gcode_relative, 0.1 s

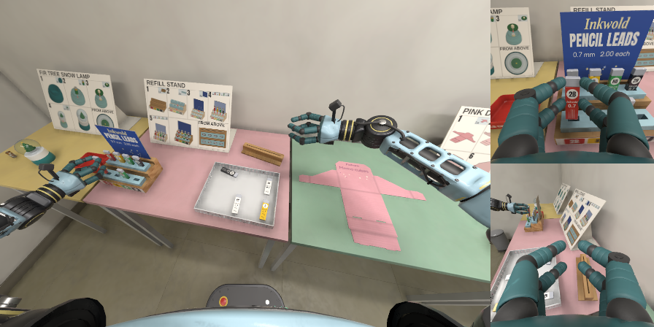R 575 -156 249, 43 86 -26, 90 -43 5, 16, tips 19 -16 131, 19 16 131, -19 16 132, -19 -16 131. L 525 567 115, 96 -23 -17, -24 -97 -3, 18, tips 19 17 131, 19 -17 131, -19 -17 131, -19 17 131. Base. Head 1 49. Camera 131 2 583, 65 1 -76, 1 -100 0

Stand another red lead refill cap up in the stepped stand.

T1 G91 G1 X0.0 Y0.0 Z0.0 A0.0 B0.0 C0.0 S16.1
T2 G91 G1 X0.0 Y0.0 Z0.0 A0.0 B0.0 C0.0 S3.1
